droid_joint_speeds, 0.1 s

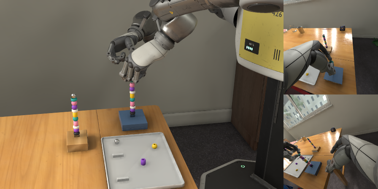R joints -32 89 -1 136 -9 -13 152, 471 -322 140, 33 78 -53, 92 -39 0, 15, tips 16 29 122, 18 73 123, 7 47 80, -11 44 71. L joints 109 30 -92 104 -116 60 -53, 547 -143 155, 2 -44 -90, -99 -14 5, 3, tips 17 -37 122, 19 -64 123, 7 -48 74, -11 -44 65. Torso joints 530. Base. Camera 1131 807 617, -50 -76 -42, -84 55 0

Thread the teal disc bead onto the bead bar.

[0.09, -0.04, -0.08, 0.01, -0.01, -0.01, 0.00, 0.85, 0.000, 0.000, 0.000, 0.000, 0.000, 0.000, 0.000, 0.000, 0.000, 0.000, 0.000, 0.000, -0.01, 0.01, -0.01, -0.01, 0.00, -0.01, -0.01, 1.00, 0.000, 0.000, 0.000, 0.000, 0.000, 0.000, 0.000, 0.000, 0.000, 0.000, 0.000, 0.000, -0.001, 0.000, 0.000, 0.00]
